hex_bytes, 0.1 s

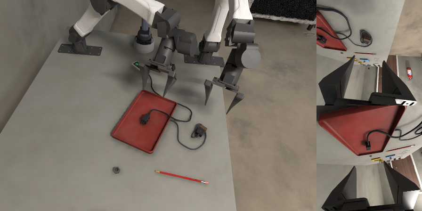R 38 611 568, -29 62 -73, 93 1 -36, 75. L 258 607 505, -30 73 -61, 89 -2 -46, 75. Camera 717, 7 77 63, 100 -9 0

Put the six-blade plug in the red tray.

7F77F47BC8047EC7F9003800800800800800800000
